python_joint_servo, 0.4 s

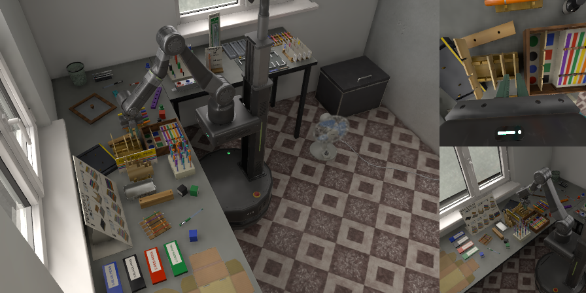R joints -4 40 92 0 48 98, 536 -36 114, -1 -1 -100, -100 7 1, 14. Torso joints 415. Base. Camera 735 1463 1514, -28 -63 -72, -90 43 -2
arm.servo_j([-0.064, 0.701, 1.603, -0.007, 0.846, 1.710])
arm.gripper.move(0.014)
torso.move(0.415)
base.move(0.000, 0.000, 0.000)

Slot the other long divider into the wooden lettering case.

arm.servo_j([-0.040, 0.832, 1.290, 0.001, 1.022, 1.681])
